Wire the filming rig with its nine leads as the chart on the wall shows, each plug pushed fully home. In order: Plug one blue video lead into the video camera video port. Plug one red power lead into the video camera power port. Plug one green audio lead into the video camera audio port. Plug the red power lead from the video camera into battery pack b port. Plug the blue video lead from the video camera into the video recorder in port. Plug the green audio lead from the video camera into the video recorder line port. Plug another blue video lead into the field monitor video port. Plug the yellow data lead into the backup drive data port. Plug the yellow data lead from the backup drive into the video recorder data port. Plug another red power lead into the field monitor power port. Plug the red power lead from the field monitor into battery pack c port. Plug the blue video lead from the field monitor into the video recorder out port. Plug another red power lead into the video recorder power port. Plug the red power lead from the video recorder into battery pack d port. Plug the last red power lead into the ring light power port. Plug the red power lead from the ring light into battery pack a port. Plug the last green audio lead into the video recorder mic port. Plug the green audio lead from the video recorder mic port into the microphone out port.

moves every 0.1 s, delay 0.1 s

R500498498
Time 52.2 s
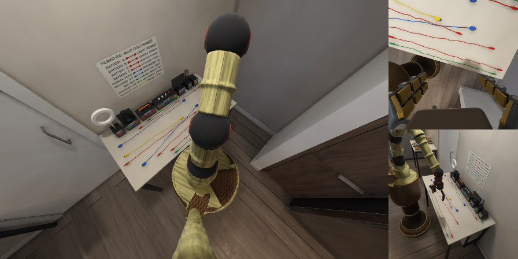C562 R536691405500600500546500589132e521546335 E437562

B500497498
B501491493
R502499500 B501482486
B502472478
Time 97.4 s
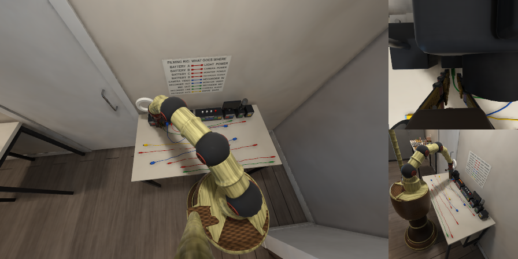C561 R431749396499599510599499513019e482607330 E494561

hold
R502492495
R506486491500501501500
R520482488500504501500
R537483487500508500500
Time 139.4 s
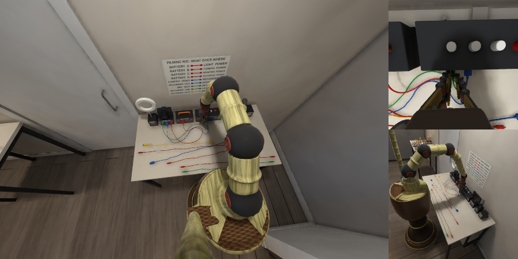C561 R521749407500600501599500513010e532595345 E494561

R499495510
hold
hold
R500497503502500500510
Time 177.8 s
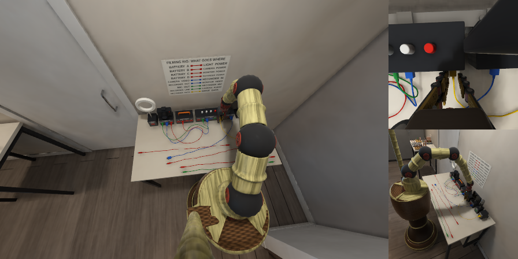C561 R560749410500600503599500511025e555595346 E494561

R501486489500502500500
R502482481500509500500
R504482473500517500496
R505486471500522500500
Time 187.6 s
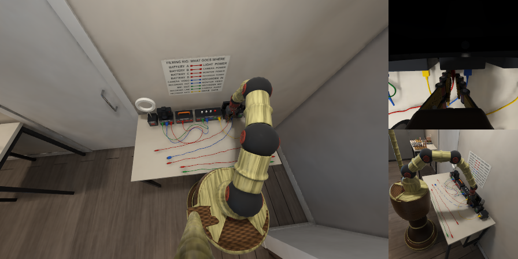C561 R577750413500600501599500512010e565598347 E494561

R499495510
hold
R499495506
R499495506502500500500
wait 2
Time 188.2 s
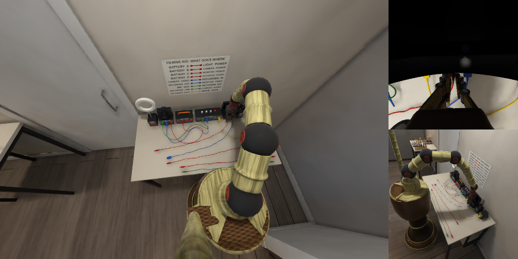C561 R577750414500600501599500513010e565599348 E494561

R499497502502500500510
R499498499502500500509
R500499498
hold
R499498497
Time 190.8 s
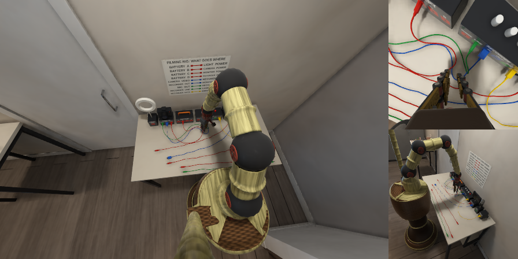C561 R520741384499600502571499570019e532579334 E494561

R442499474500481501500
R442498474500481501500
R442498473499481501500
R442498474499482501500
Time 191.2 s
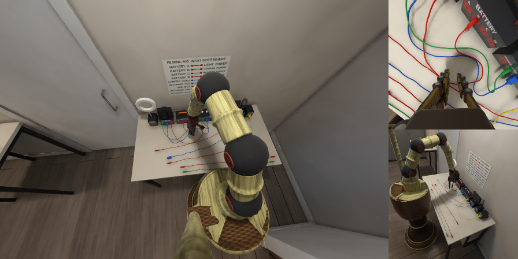C561 R495741373499600502549499587019e517578329 E494561

R442499475499482501500
R442499475499481501500
R443498475499482501500
R444498475500482502500
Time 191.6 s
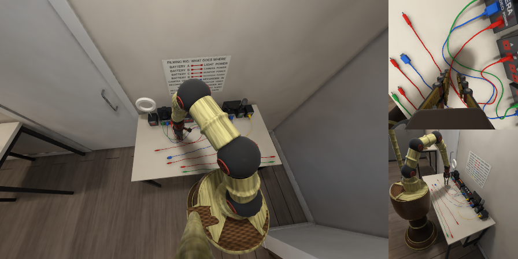C561 R471741362499600501524499597019e502579322 E494561

R446498475500483502500
R448499476499483501500
R449499478499483501500
R450500479500484501500
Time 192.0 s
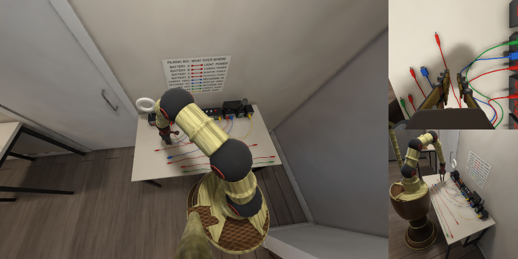C561 R449741353499600500499500600019e489581315 E494561

R454504480500487501500
R460508481500490501500
R470513485499494501500
R481515490
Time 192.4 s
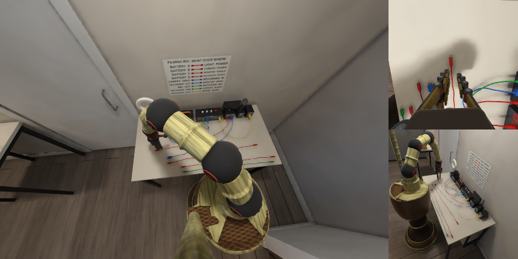C561 R430744345499600500481500598019e478586309 E494561

R492512495500500501500
R498506499
hold
hold
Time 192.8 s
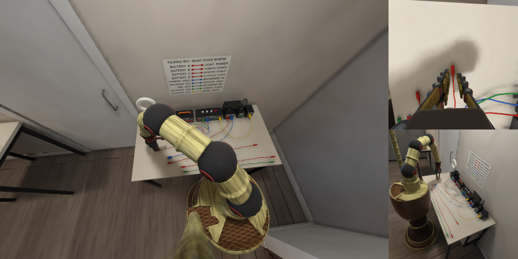C561 R427749343499600500480500598019e474591308 E494561

hold
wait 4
R502498499
hold
hold
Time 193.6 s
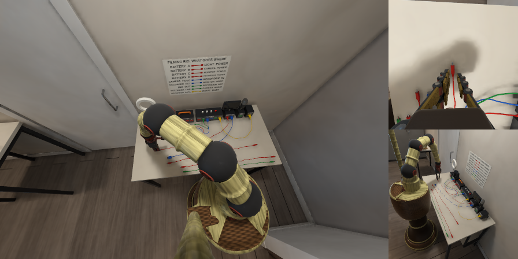C561 R426749343498600500480500598019e474591308 E494561

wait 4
R502503499
R502509499
R502514499
R501515499
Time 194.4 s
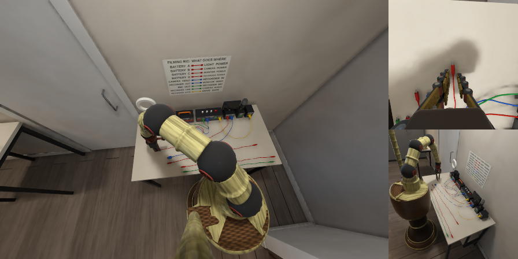C561 R427751343498600500480500598019e474593309 E494561

R502514499500501500500
R501509499
R501504499
hold
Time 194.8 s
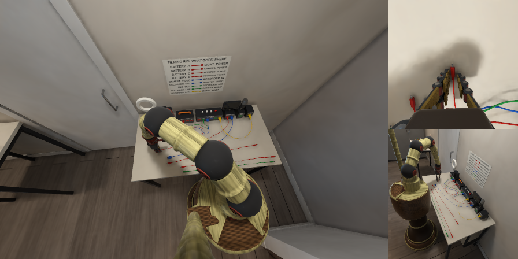C561 R427757343499600499481500598019e472598310 E494561

hold
R501499499500500500481
hold
hold
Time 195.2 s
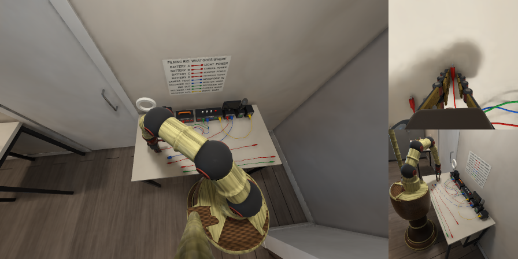C561 R427758343499600500481500598019e472599310 E494561

hold
hold
hold
hold
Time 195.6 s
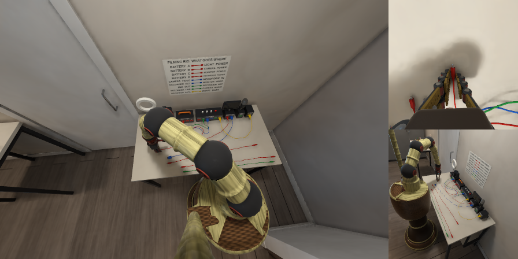C561 R427758343499600499481500598012e472599310 E494561

hold
hold
hold
hold
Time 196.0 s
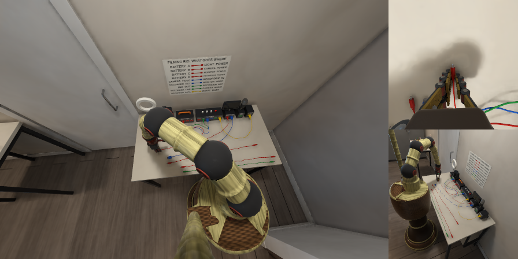C561 R427758343499600499481500598010e472599310 E494561

hold
R501491499
R502482500
R507469505500505501500
R515463510500511500500
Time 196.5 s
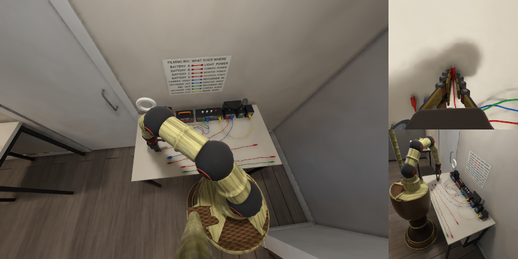C561 R427755343498600500481500598010e473596309 E494561

R524467518500518500500
R530478523500523500500
R533488526499526500500
R533492526500526500500
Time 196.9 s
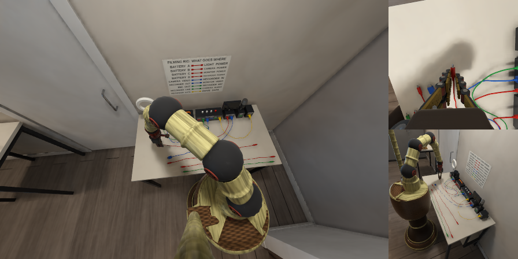C561 R435743350497600500505500600010e481585312 E494561

R533495525500526499500
R533496525501526499500
R533497525501526500500
R533498525500526500500
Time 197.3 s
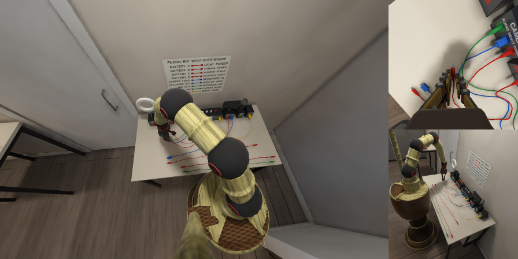C561 R449741361498600501542500591010e489583318 E494561

R533498525500526500500
R533499526501526500500
R533499526501526499500
R533498525500526499500
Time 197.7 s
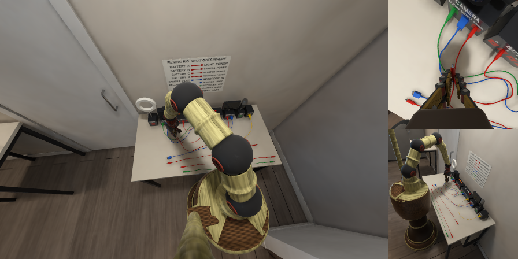C561 R462741372498600502573501568010e497583324 E494561

R533498526500526500500
R534500526501526500500
R533503526501525500500
R531506527501523500500
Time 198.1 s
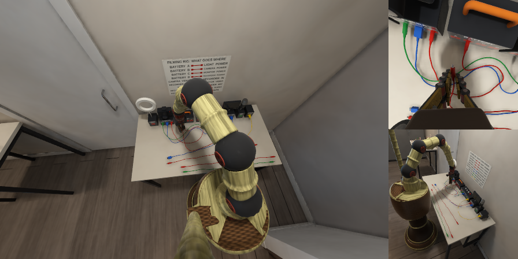C561 R476741383499600502594501535010e505585330 E494561

R523513526501516499500
R515518524501508499500
R507515519
R503508514
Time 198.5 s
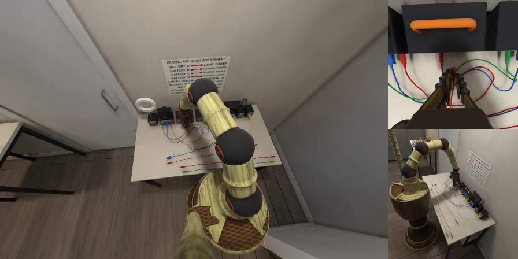C561 R485747394500600502599500511010e510592337 E494561

R501501507501500500500
R501499503
hold
hold
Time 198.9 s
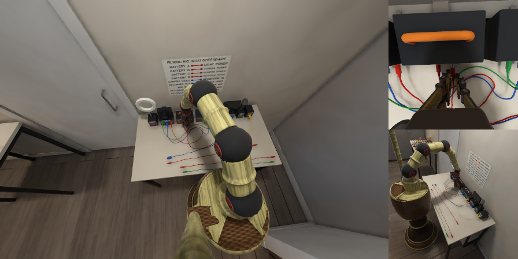C561 R486750399500600503599500511010e511595339 E494561

hold
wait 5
R501498500
R501497501500499500500
R501497502
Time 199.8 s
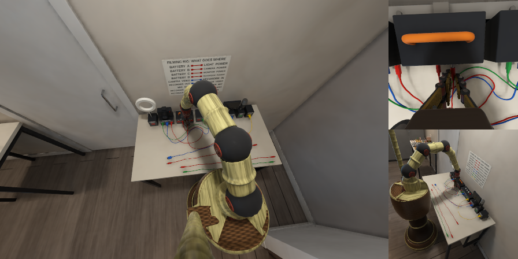C561 R486750399500600503599500511010e511595339 E494561

R501498504
R501498506
R500497507
R499496508
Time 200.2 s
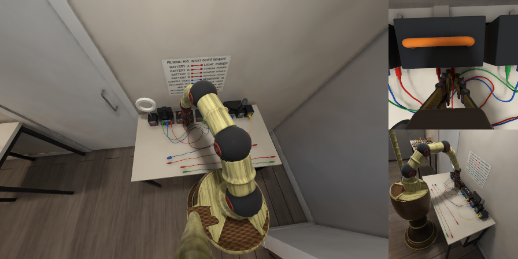C561 R486750401500600503599499512010e511596340 E494561

R499495509
R500495509
R500495509
R499495510
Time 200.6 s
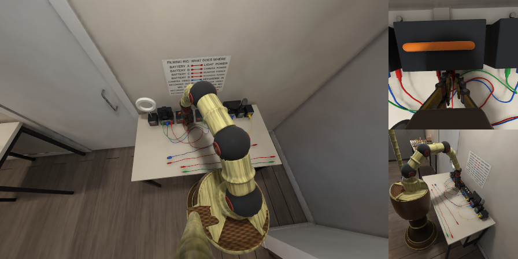C561 R486750403500600501599499512010e511598342 E494561

hold
R499495510
hold
hold
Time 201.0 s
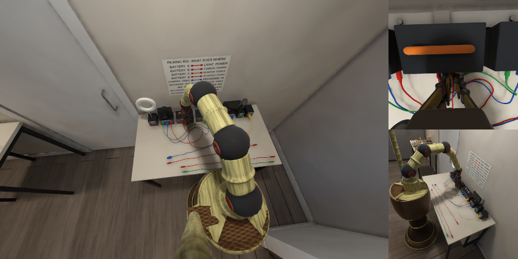C561 R486750404500600501599499512010e511598342 E494561

R500496502502500500510
R501498499502500500509
R501498498
R501498497
hold
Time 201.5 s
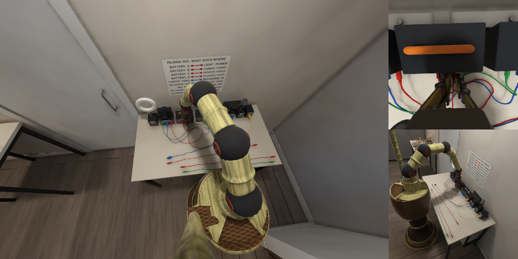C561 R486750403501600502599499512015e511598341 E494561

hold
hold
hold
hold
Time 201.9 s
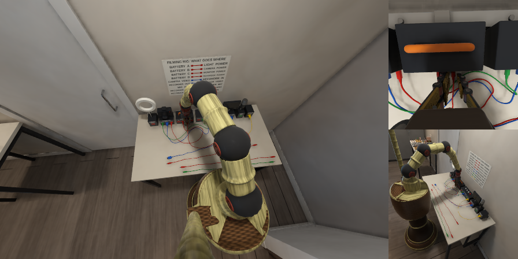C561 R486749402501600503599499512020e511597341 E494561

hold
R502493495
R501487489500499501509
R497481479500492501500
R493480471500485500500
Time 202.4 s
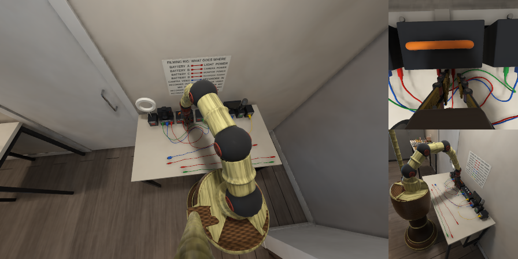C561 R486748400500600503599500513019e511594339 E494561

R489484467500479500500
R487490466500476500500
R486494467500475500500
R486496466499475500500
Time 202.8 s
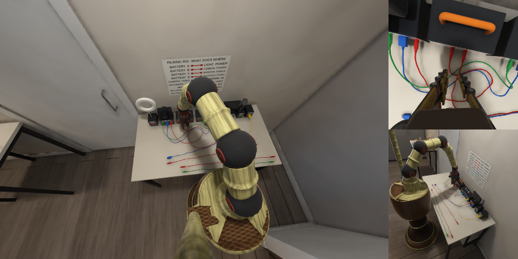C561 R481741388499600503592500539028e508585332 E494561

R486497466499475500500
R486498466499475500500
R486499466499475500500
R486498466499476500500
